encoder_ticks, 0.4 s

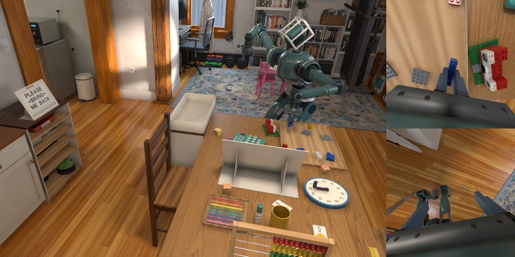R joints -7 129 31 122 -47 84 -136, 321 -266 1054, 0 0 -100, 0 -100 0, 110. L joints 92 88 -98 98 -91 85 47, 378 507 840, -1 1 -100, 60 -80 -1, 14. Torso joints 304. Base. Camera 1613 1900 1768, -30 -82 -49, -94 34 1
1963,3519,2396,3441,1514,3006,497,110,3096,3046,936,3160,1012,3014,2585,14,304,0,0,2048

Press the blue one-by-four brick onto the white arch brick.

1963,3519,2397,3440,1515,3007,497,110,3103,2941,926,3142,1020,3007,2864,0,303,0,0,2048
